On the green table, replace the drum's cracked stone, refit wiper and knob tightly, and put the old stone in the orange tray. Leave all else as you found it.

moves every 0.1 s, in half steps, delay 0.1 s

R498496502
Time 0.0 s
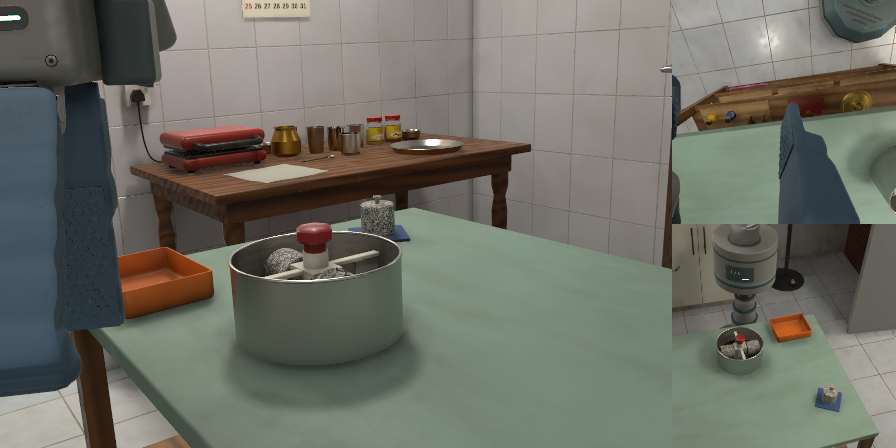C514 R468534328499600501484499599090e400412363

R502498514500508500500
R507498535500518500472
R512498564500534500500
R518496590500550498500
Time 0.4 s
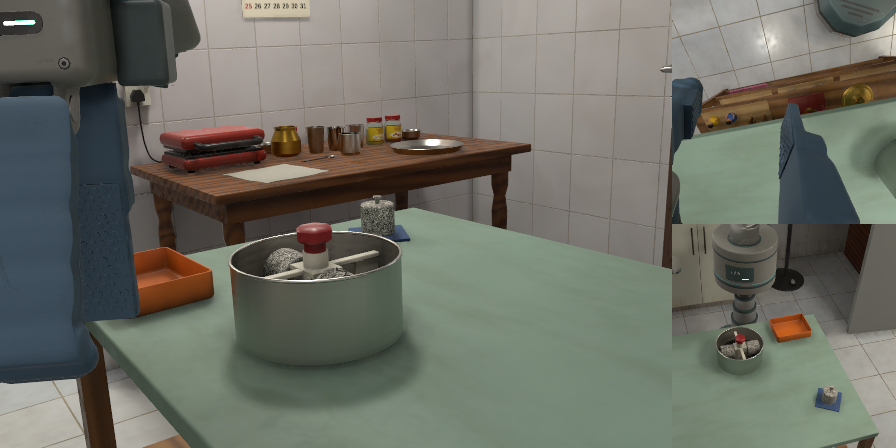C514 R469534335499600501498499600062e401412366

R522496606500564498500
R524498612500572500500
R524500611502576500500
R523500609501578497500
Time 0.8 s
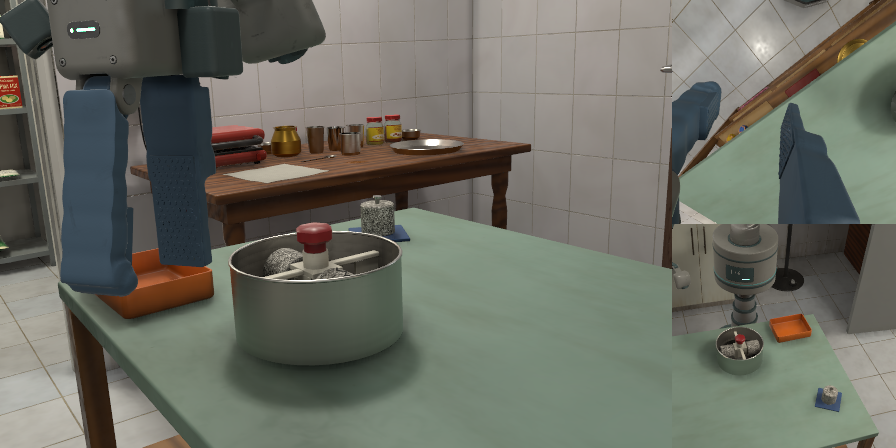C514 R475535358499600500548500588062e403410377

R522498607501580497500
R522498606502582499500
R522500606501582499500
R522502604501582498500
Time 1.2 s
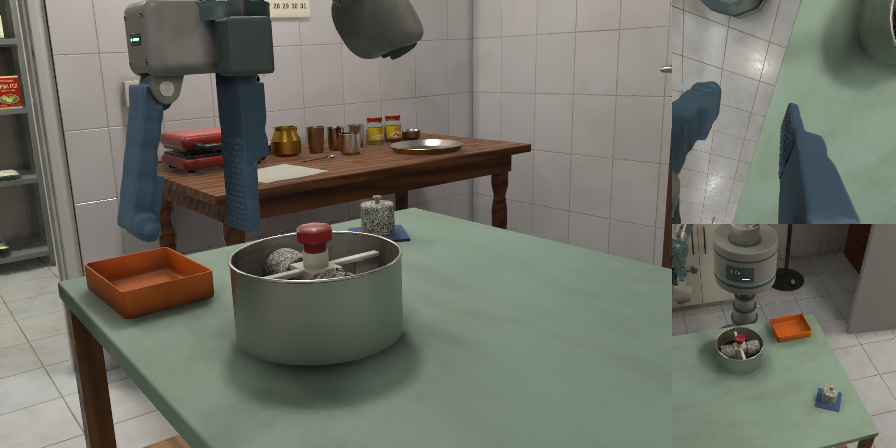C514 R480535380500600500589500545062e406411388

R519502604501582498500
R521502604501584498500
R522504605500582498500
R522506606502580500500
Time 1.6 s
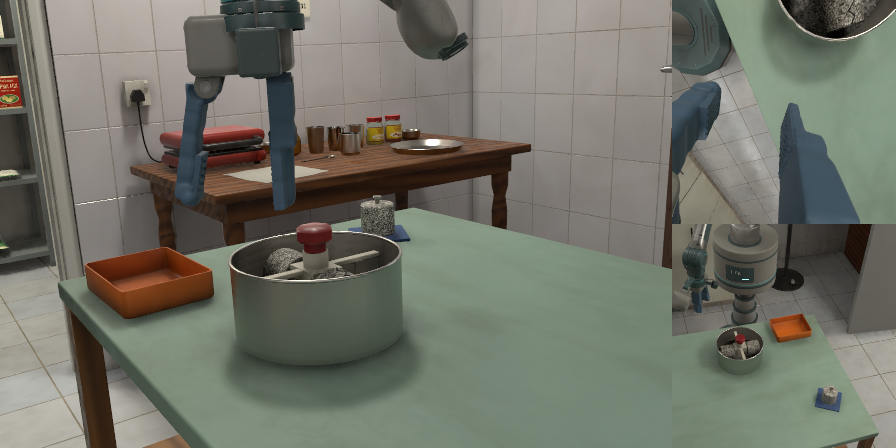C514 R485536402500600499599500485062e409414399

R523506606502580500500
R523508608501580497500
R522512605502574499500
R520516600502568499500
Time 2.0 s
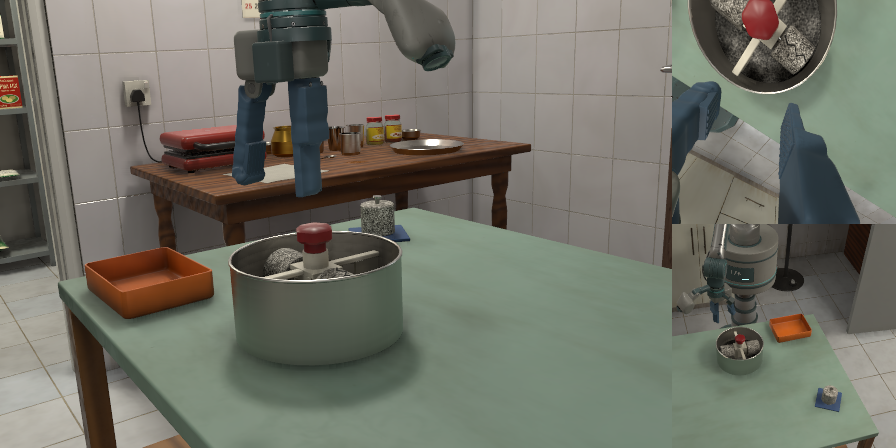C514 R490539425500600500574500433062e413419410

R517522582500556500500
R510524553500540500500
R504518525503522500500
R500506507503510499500
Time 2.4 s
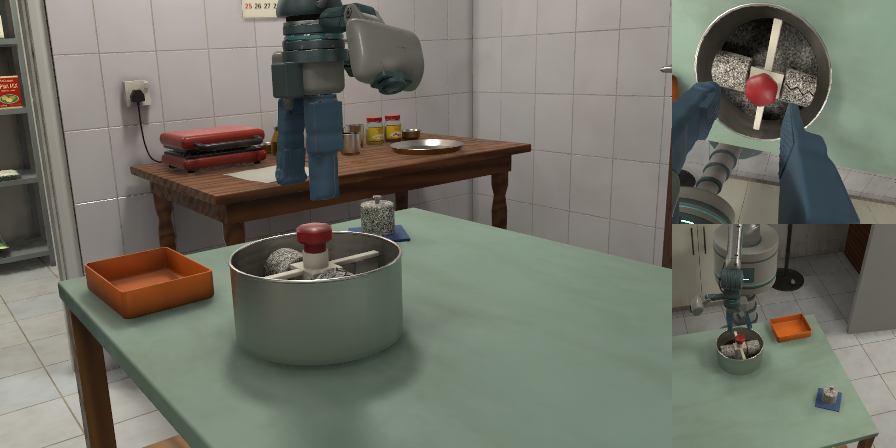C514 R493544438499600500549500413062e416426417

hold
R498496499
hold
R498512499
R495534502501502498500
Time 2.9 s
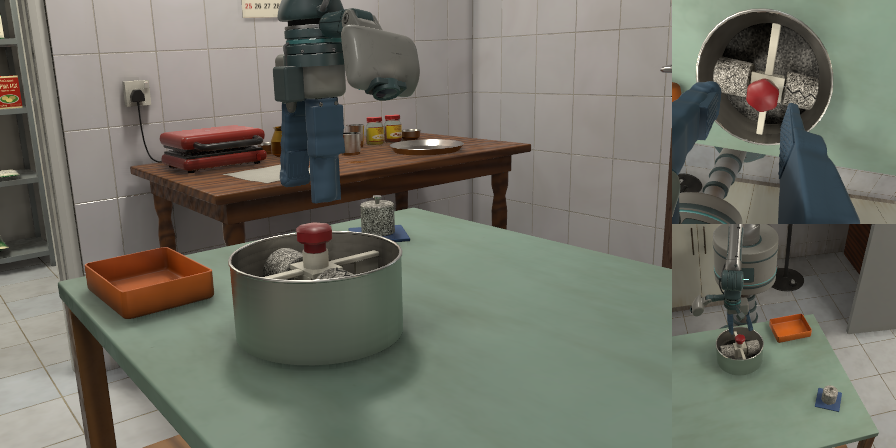C514 R493544438499600500548500412062e417426417

R494548503501504498500
R495552504
R496546503500502500500
R495536504
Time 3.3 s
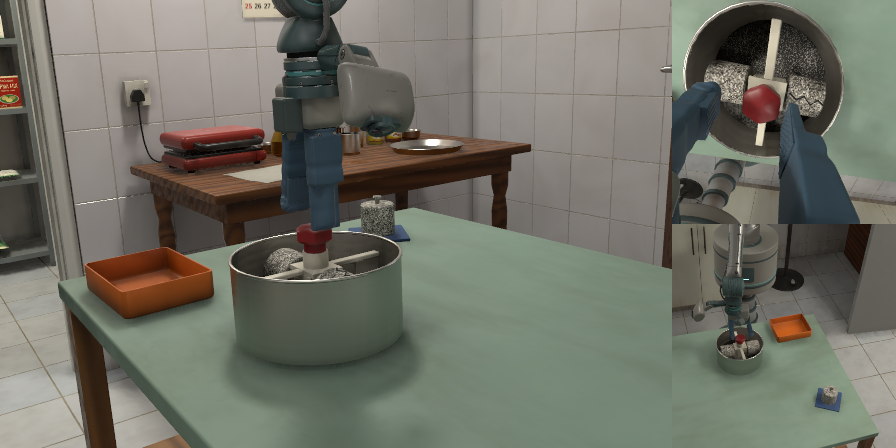C514 R492554439500600500547500412062e420432418

R496522503
R497508501499500497464
hold
hold
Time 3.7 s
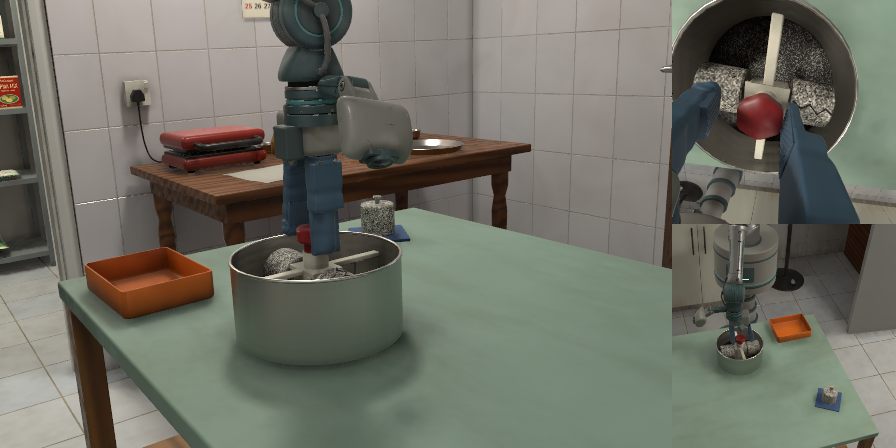C514 R492559439500600500546500411060e421433419

hold
hold
R500496500500488500500
R504496502500470500500
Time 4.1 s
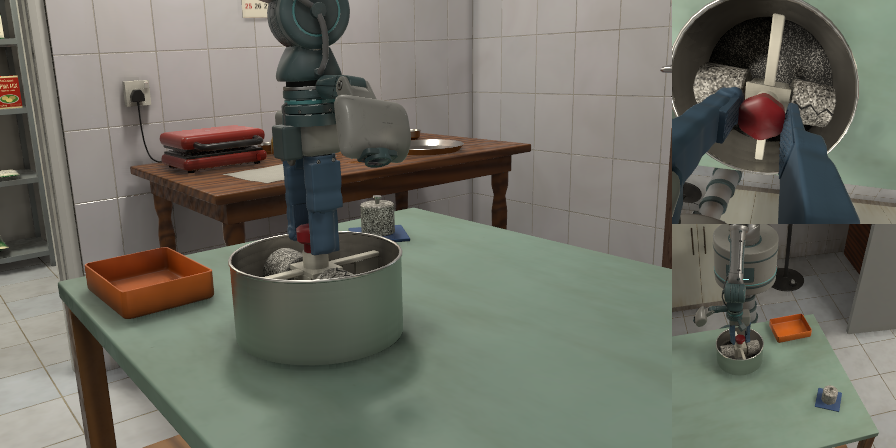C514 R492559440501600500547500412042e421433419

R506496506500446500500
R508496510500426500500
R507496514500406500500
R507496517500390500500
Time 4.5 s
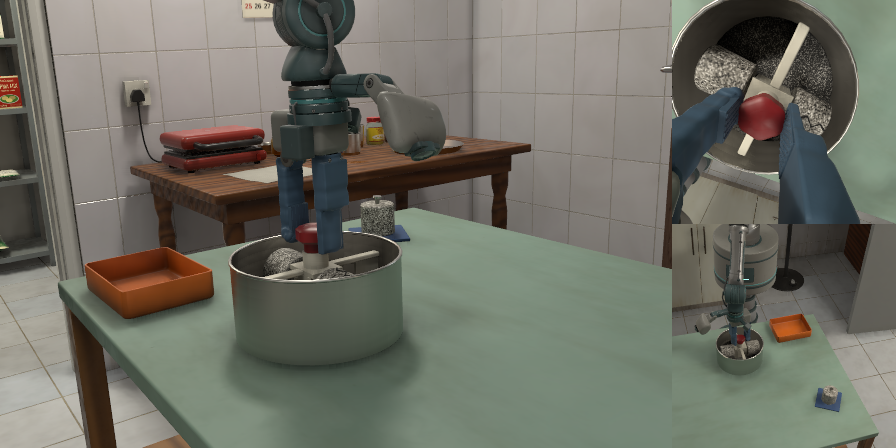C514 R494559441500600500581500441042e422435420

R502496520500382500500
R499496521500382500500
R494496521500382500500
R489496519500380500500
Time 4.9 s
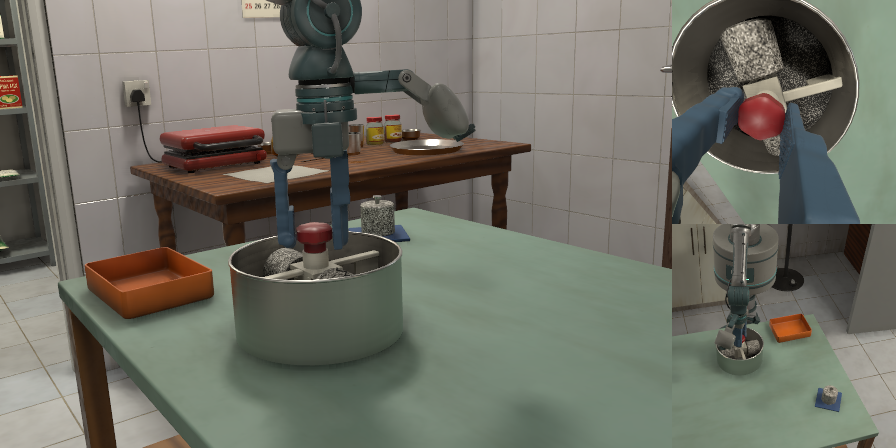C514 R495559446500600500597500524042e422436423

R484496515502380501500
R481496514501380503500
R479496509500380503500
R477496504498380501500
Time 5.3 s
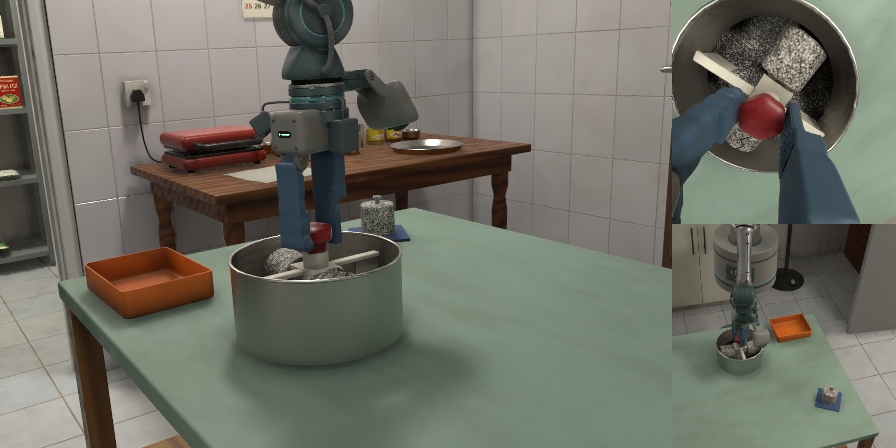C514 R492559449500600500541500591042e420434424

R477496499498380501500
R475496494498380502500
R477496489498380502500
R480496486496380500500
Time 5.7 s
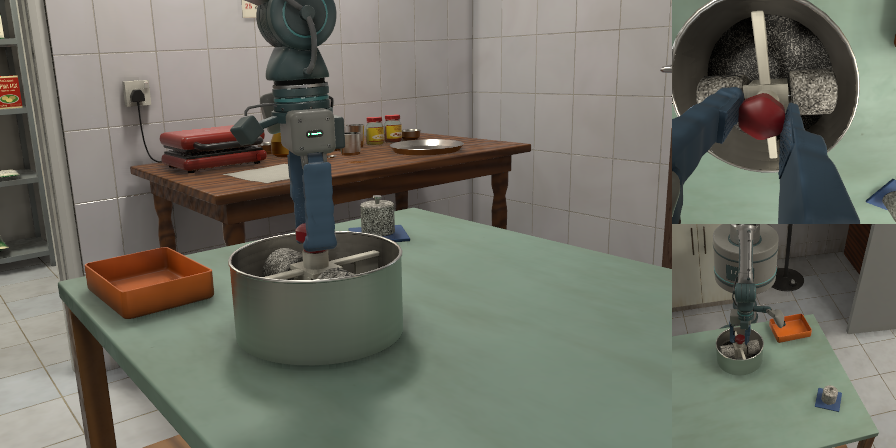C514 R487559449500600501455499589042e418431424

R483496482496380499500
R488496479496380498500
R493496476495380499500
R499496477495380497500
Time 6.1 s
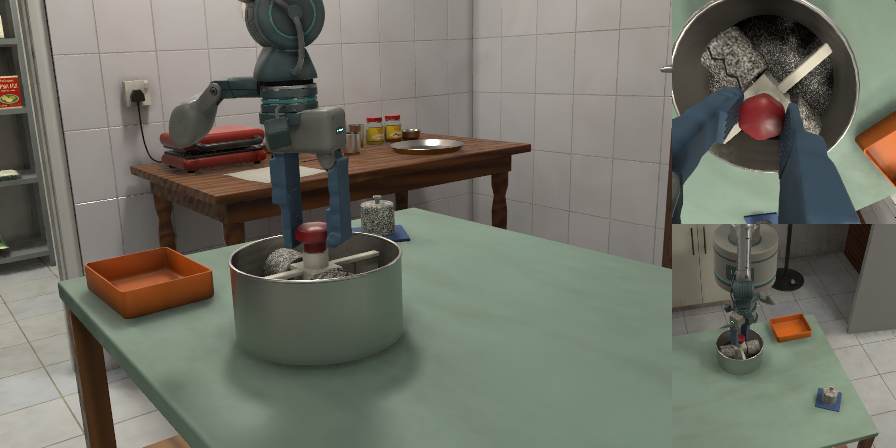C514 R484559446499600501402499520042e418429422

R504496478496380498500
R507496479498380498500
R511496481497380497500
R515496484498380496500
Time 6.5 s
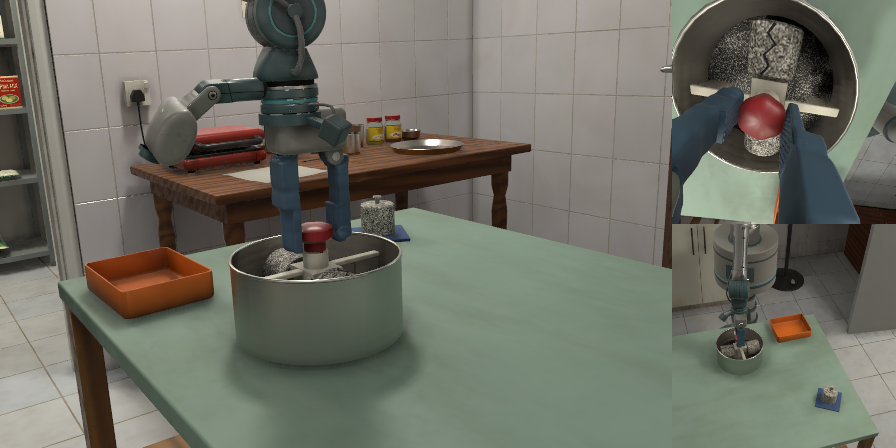C514 R485559441499600500423499436042e419430420

R517496489499380496500
R519496493500380496500
R514496498499410496500
R506496499500460496500
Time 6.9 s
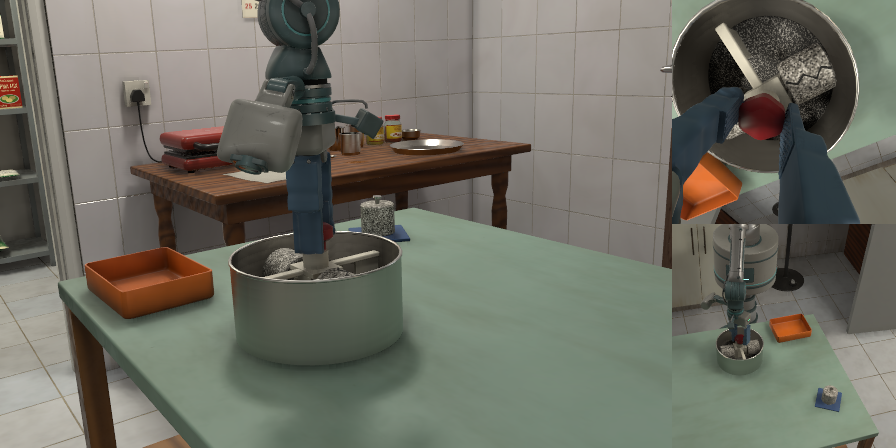C514 R489558439499600500501500400042e420432419

R500496500500492498500
hold
hold
R498496500500500500515
hold
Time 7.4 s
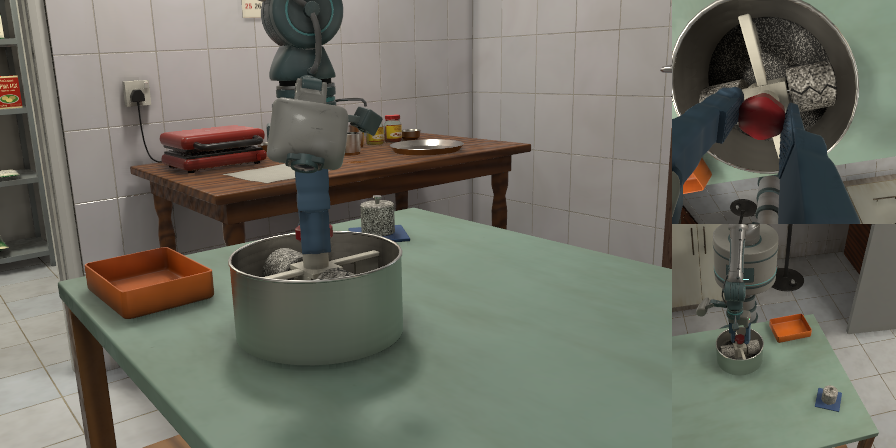C514 R490558439500600500509500400042e420432419

hold
R498496500
hold
R490496497500532498500
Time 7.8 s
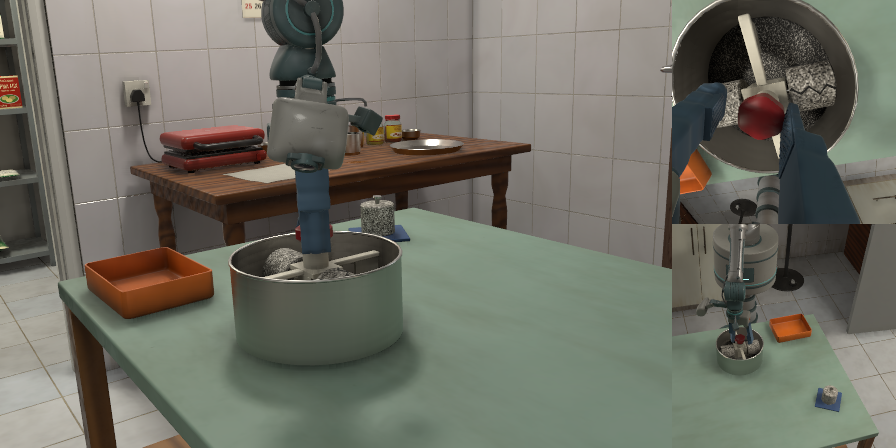C514 R490558439500600500509500400057e420432419

R481498492500580498500
R472498496500610500500
R472500505502620502500
R476498516503622501500
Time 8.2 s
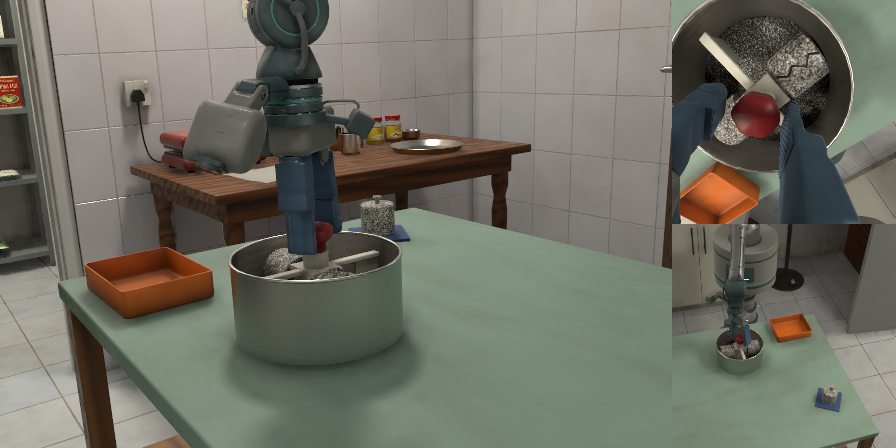C514 R486558439501600500442500419057e418429419

R480498520501620502500
R486498525500620500500
R490498526500620500500
R498498529502620501500
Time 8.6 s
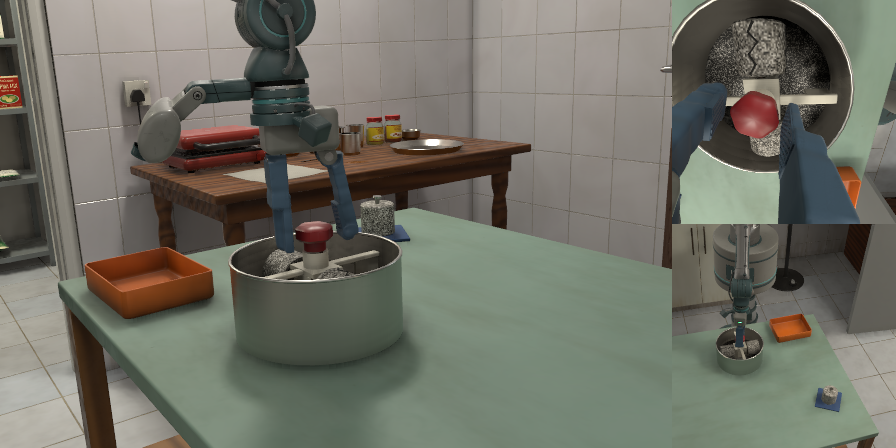C514 R483559444500600499400500495057e417428422

R505498526502620500500
R510498525502620500500
R516496522502620499500
R521496515503622500500
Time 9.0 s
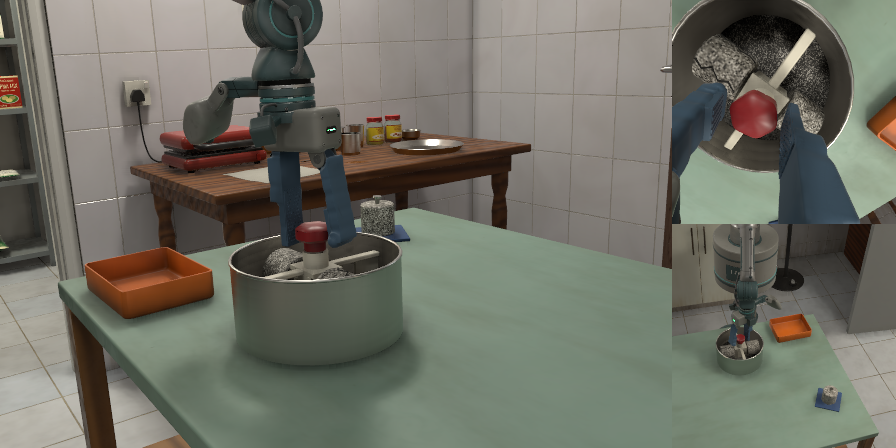C514 R485558450500600499434501575057e418431425

R523498510503622500500
R528498503503620499500
R527498499501620498500
R526496491500620498500
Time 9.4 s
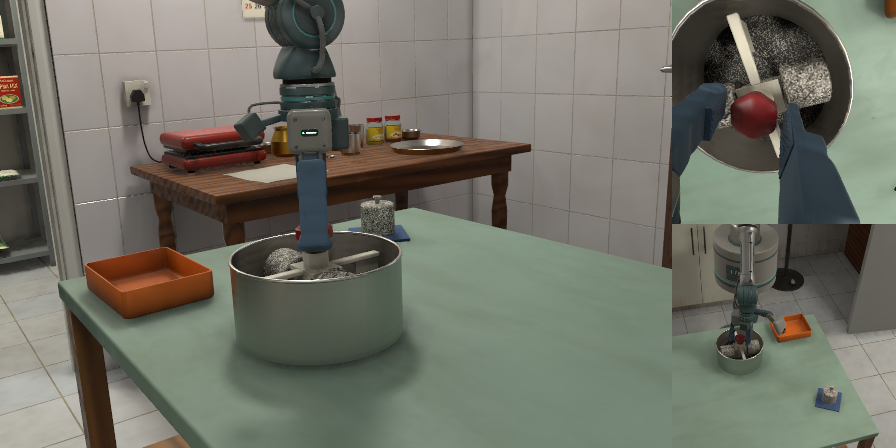C514 R491559451499600500519501598057e421436425

R522496486502620498500
R520496480501620497500
R516496478500620497500
R507498474501620498500
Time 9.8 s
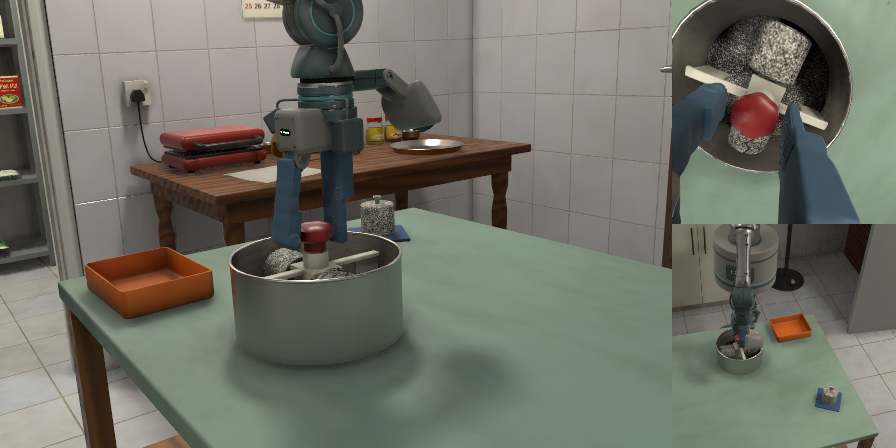C514 R496558448499600500588500547057e422437423

R495498470501620498468
R492496477500588500500
R494496490498540500500
hold
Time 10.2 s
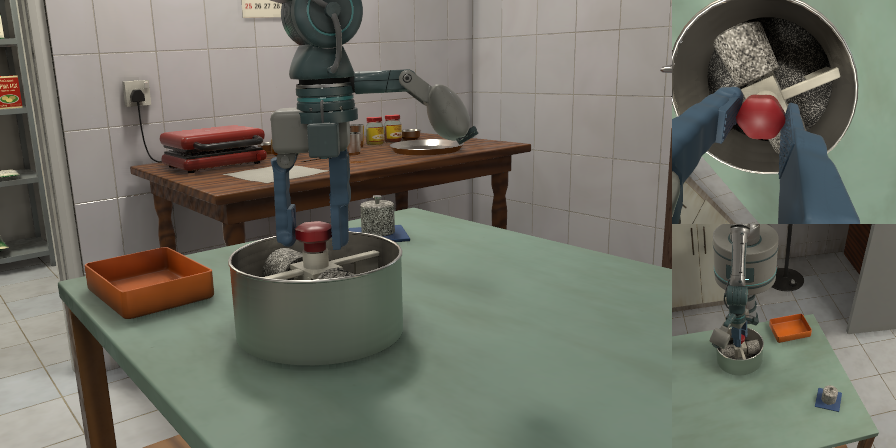C514 R495559444500600501599500485042e422436421

hold
R499496504500466498500
R496496515500418498500
R493496518500388500500
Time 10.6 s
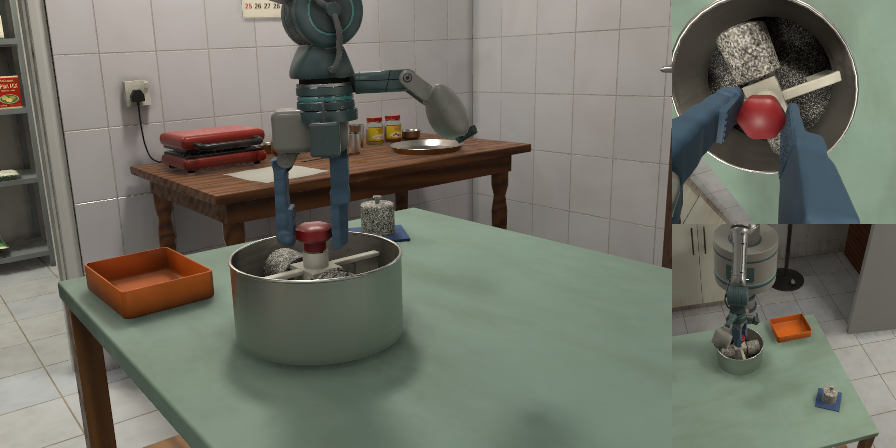C514 R495559445500600500599500513042e422436422

R489496519500380500500
R486496516500380500500
R481496514500380500500
R479496509500380503500
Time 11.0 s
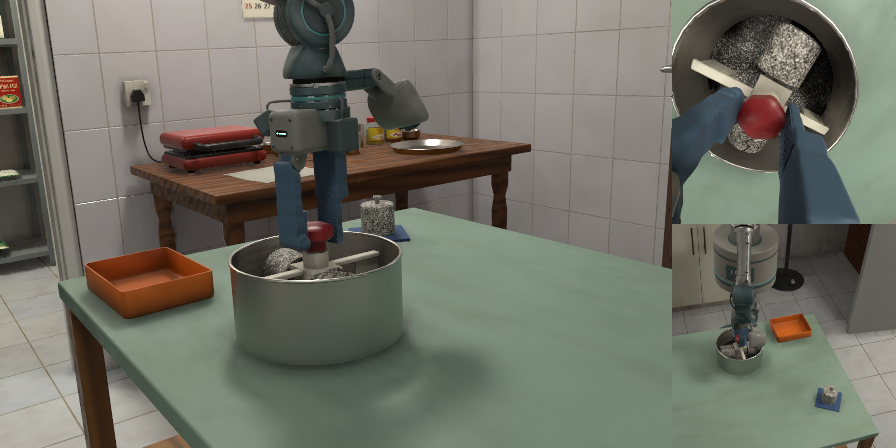C514 R492558449501600500551499586042e421435424

R477496505499380503500
R477496499499380503500
R475496494496380502500
R477496489496380501500
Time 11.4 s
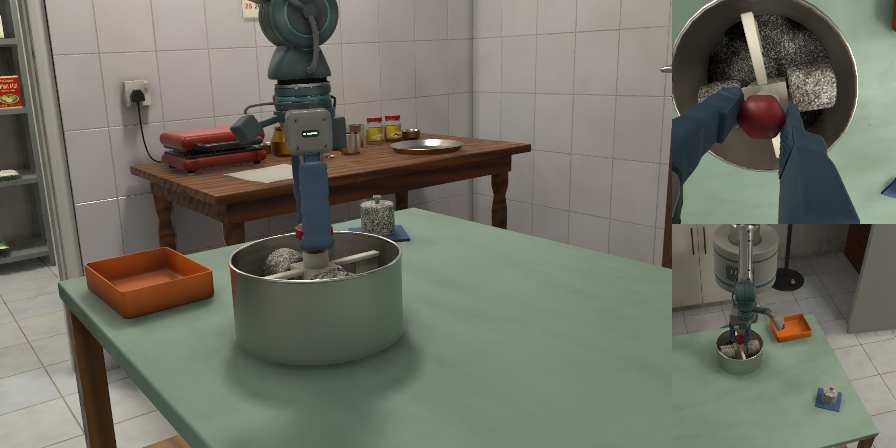C514 R488558449500600501465499594042e419432424

R480496484496380500500
R483496482496380499500
R488496479496380499500
R494496478496380498500
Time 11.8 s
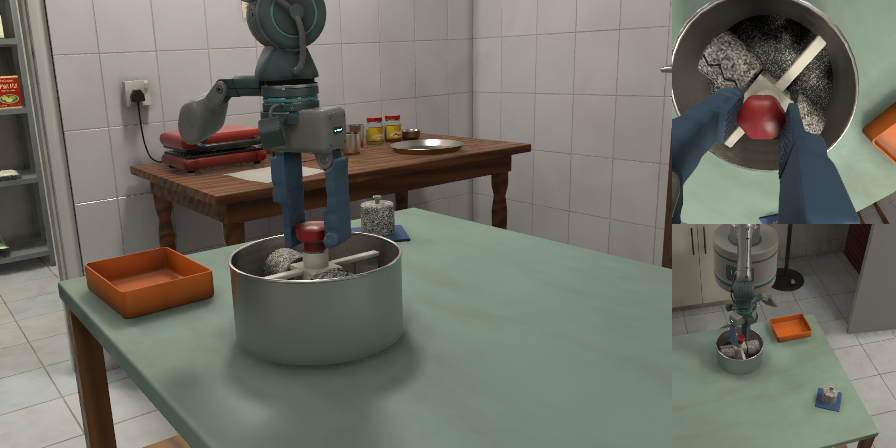C514 R484558446499600502405499531042e418430422

R499494477495380497500
R504492478496380496500
R509492479497378496500
R513490481498378495500
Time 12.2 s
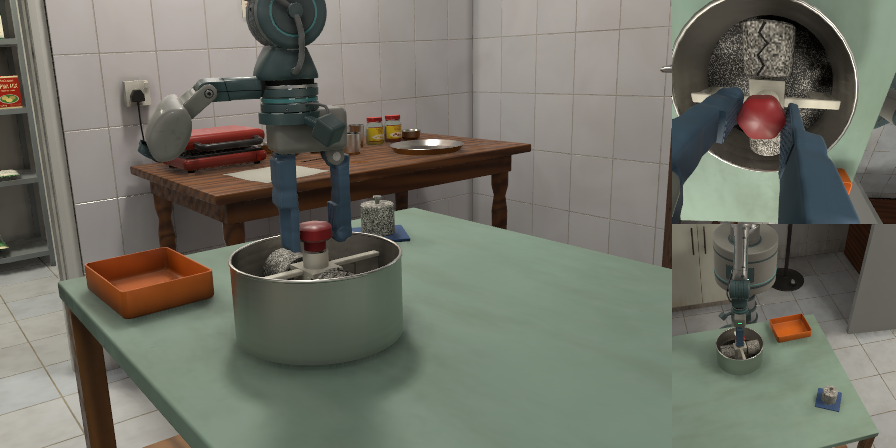C514 R485558441498600500417499445042e418429420

R514490486499380494500
R517488489500382494500
R519488493500380496500
R514488498501410496500
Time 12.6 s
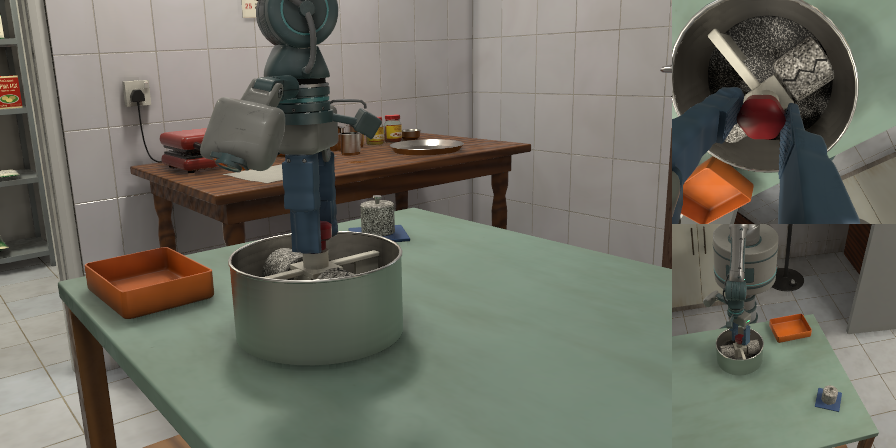C514 R489558439499600499491499400042e420431419

R506488499502460496500
R500488500502492498500
hold
hold
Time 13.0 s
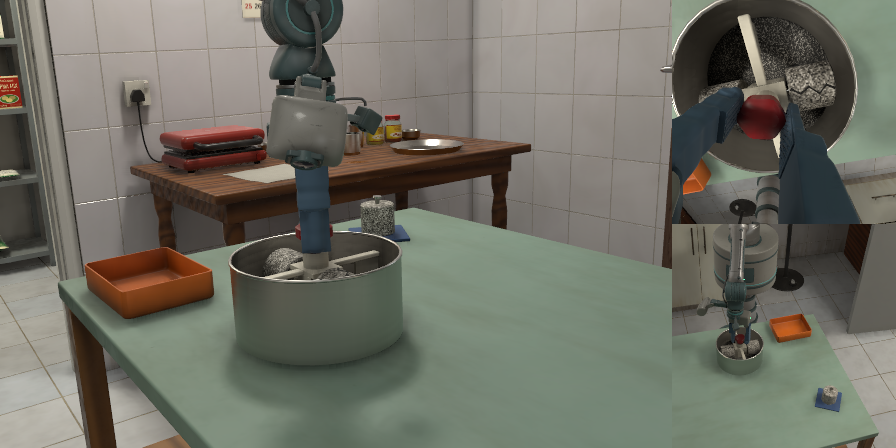C514 R490558439500600499509499400042e420431419

R498490500502500500515
hold
hold
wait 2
R490502497502530500500
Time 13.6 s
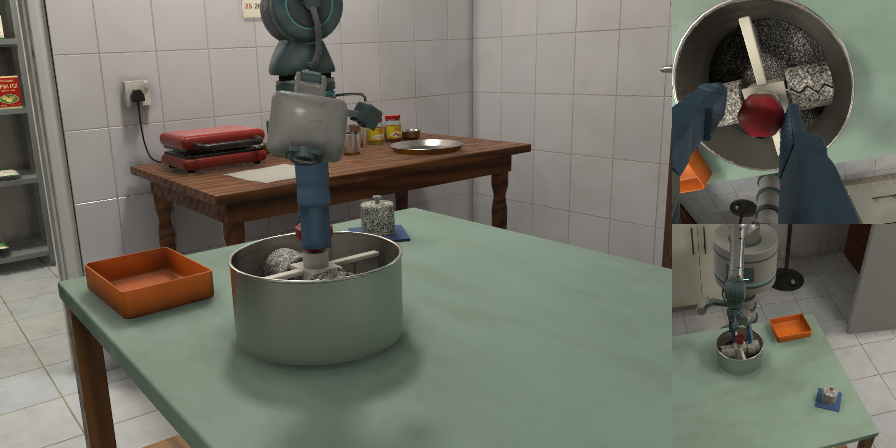C514 R490557439500600500509500400057e420431419

R479506492502580500500
R470506496500612500500
R470502505500620500500
R475498517501620502500
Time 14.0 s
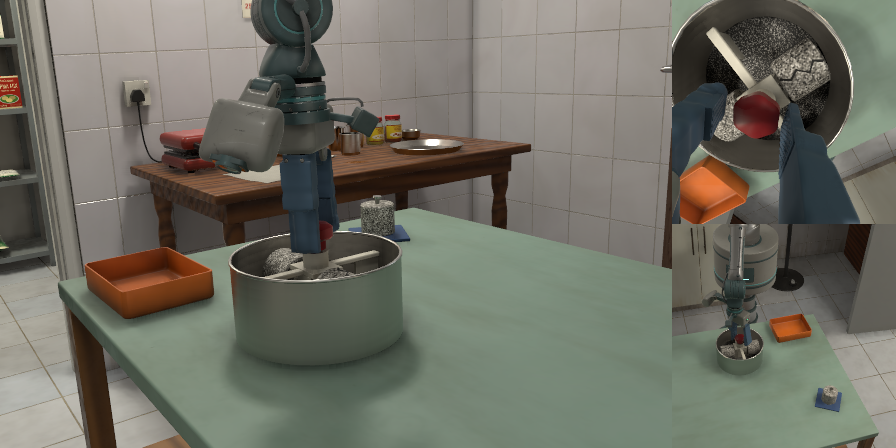C514 R486558439501600500451500413057e418428419

R481498521501620502500
R487498523501620501500
R490498526502622501500
R496498528502622501500
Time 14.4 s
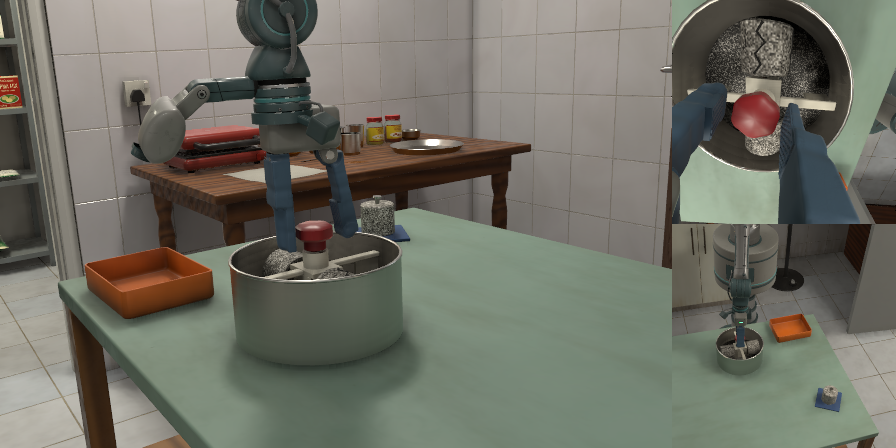C514 R483558443500600499401500484057e417428422

R505498526502620500500
R511498524502620500500
R516496522502620499500
R519496516502620499500
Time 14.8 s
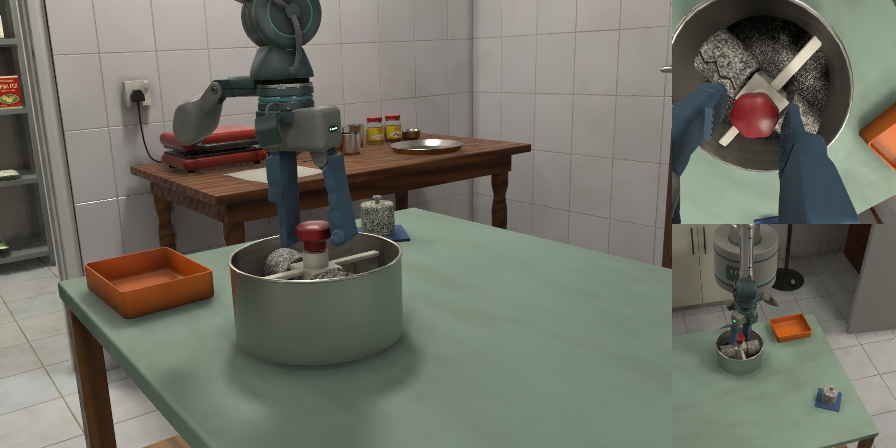C514 R485558449500600499426500568057e418431425

R523498510501620498500
R528498503503620499500
R528498497502620499500
R526496491502620498500
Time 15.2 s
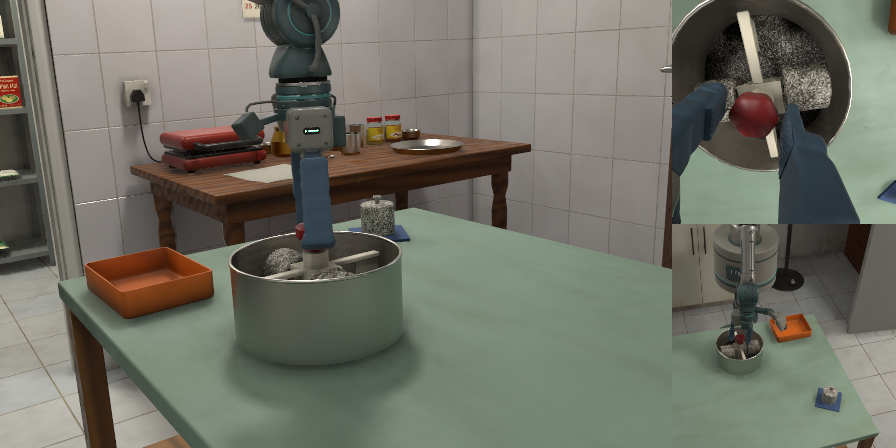C514 R490558451499600500507500600057e420435425

R522496488502620498500
R520496481502620499500
R515498477500620500500
R508498472500620500500
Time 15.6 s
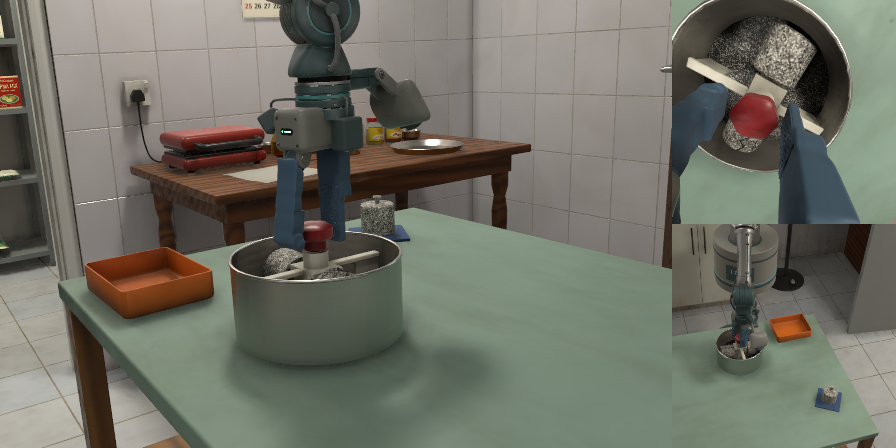C514 R495558448499600501583500556057e422437423

R496498473501620498468
R491496479499588498500
R494494490498540498500
R498498496
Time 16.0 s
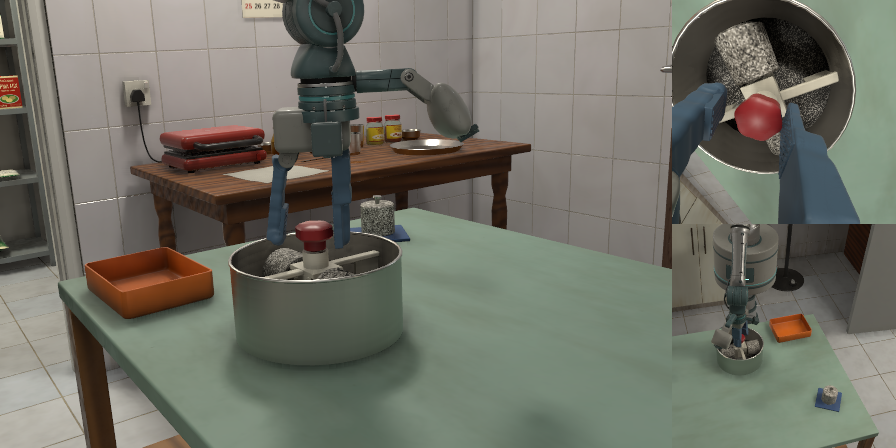C514 R495558444500600501599500487045e422436421

hold
R499498504500468500500
R496498515500420500500
R493498518498388500500
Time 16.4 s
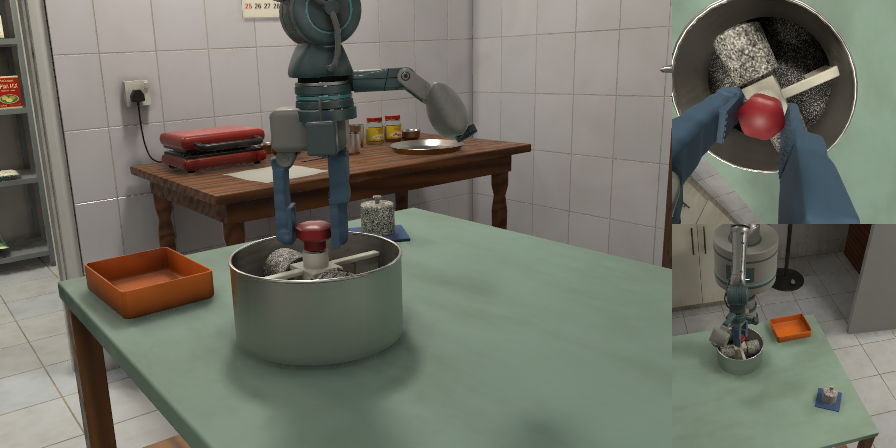C514 R495558445500600500600500502042e422436422

R490498519500380500500
R483498517500380500500
R481498514499380502500
R479498510500380503500
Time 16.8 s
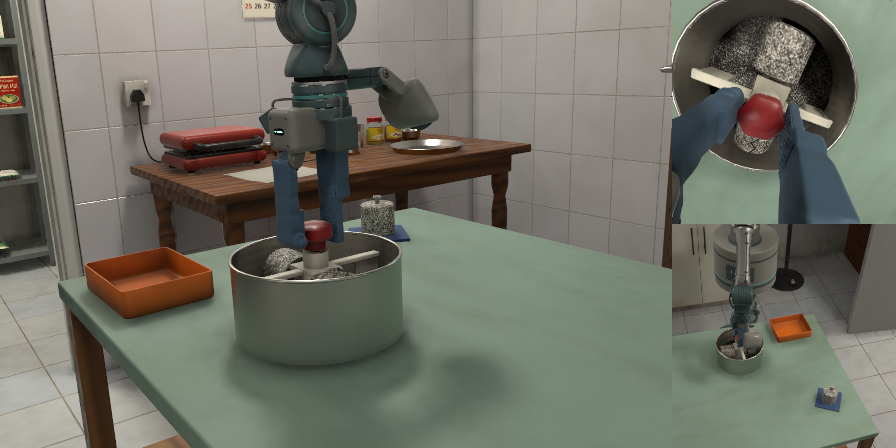C514 R493558449501600500561500579042e421435424

R477496505499380503500
R477496499499378503500
R475496494498380502500
R479496489498380502500
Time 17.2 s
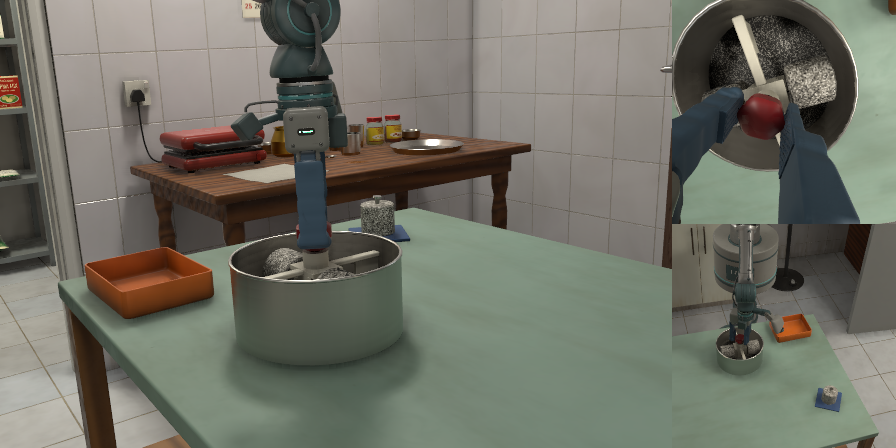C514 R488558450500600501476500597042e419432424

R480498486497380501500
R483496482497380501500
R488496479494380500500
R494496478495380499500
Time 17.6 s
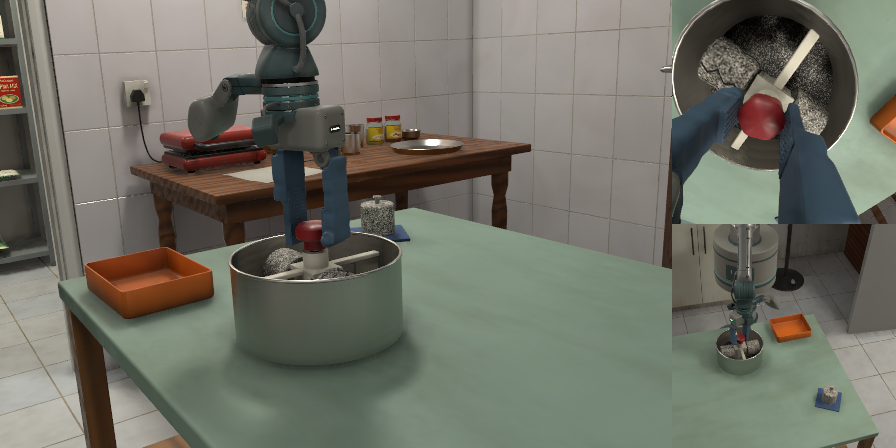C514 R485558447500600501409499542042e417429422

R499496477496378499500
R504494478498378498500
R507492479496380497500
R512492481497380497500
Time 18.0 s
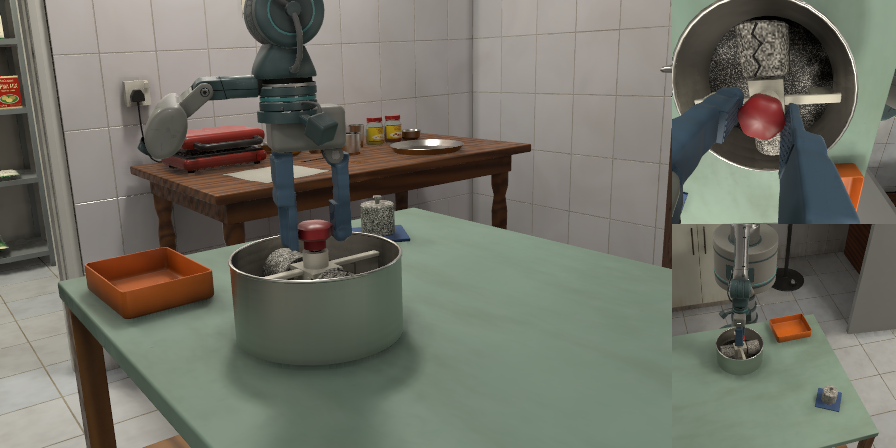C514 R485558442499600501411499454042e418429420

R514490486498380496500
R517490489499380496500
R519490493500380496500
R514490498499412496500
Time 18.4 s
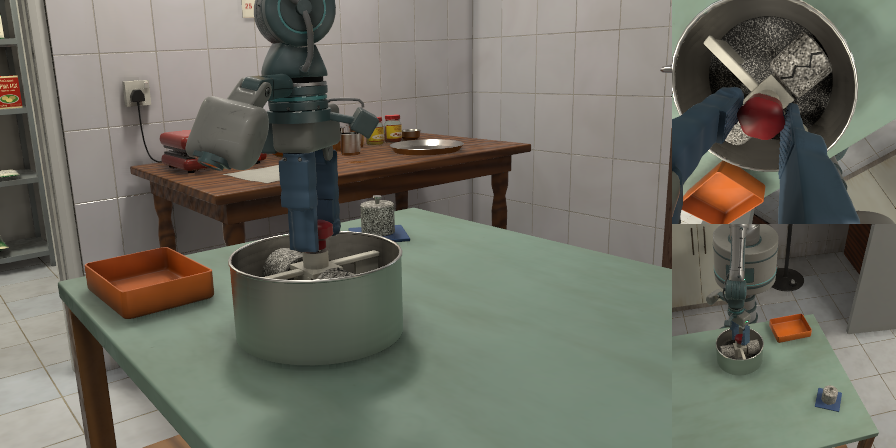C514 R488558439499600500480500402042e420431419

R506490499500460496500
hold
hold
R498490500500500500515
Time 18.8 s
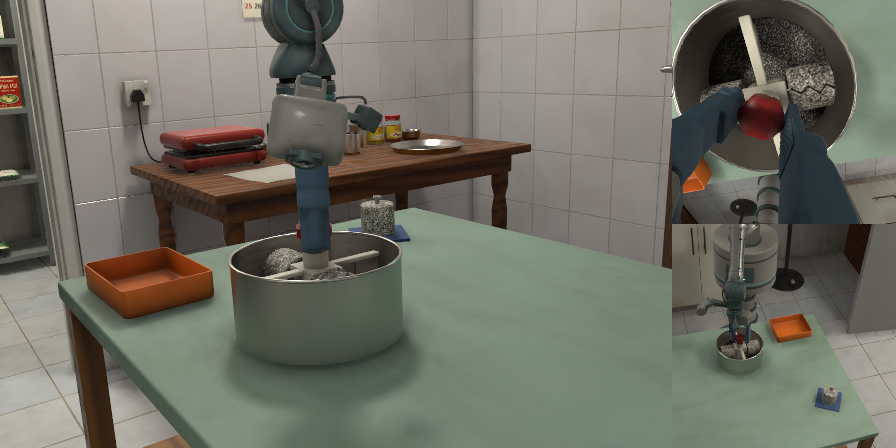C514 R490558439500600500509500400042e420431419

hold
hold
hold
hold
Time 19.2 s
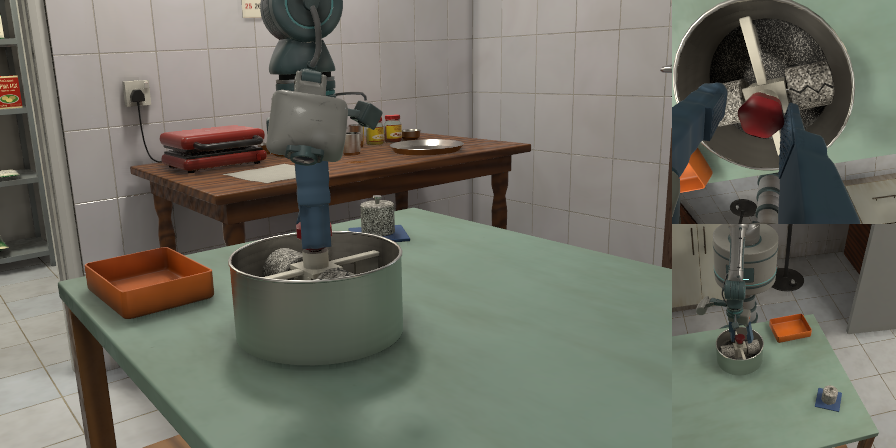C514 R490557439500600500509500400057e419430419

R490502497500530500500
R479506492502580500500
R470508496502612500500
R472502505500620500500
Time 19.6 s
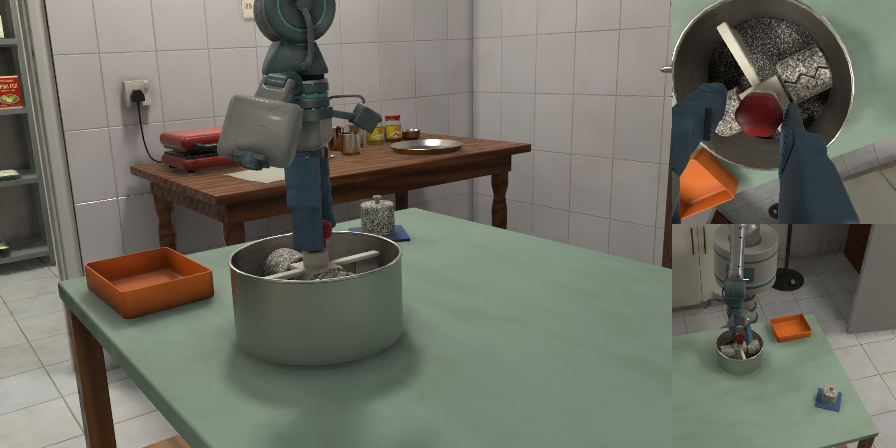C514 R487558438501600500461500408057e418429418

R476498516500620500500
R479498522501622502500
R484498524501622501500
R491498525502620501500
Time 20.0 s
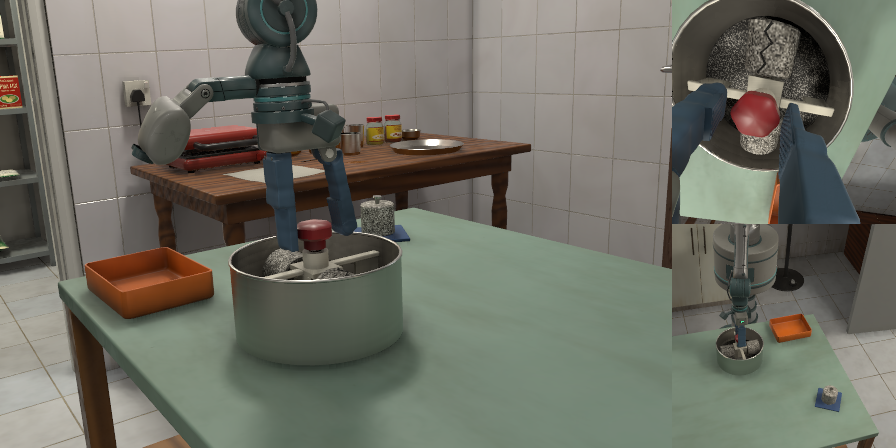C514 R483558443500600499404500474057e417428421

R499498527502620501500
R505498526502620500500
R510498525502620500500
R516496522502620499500
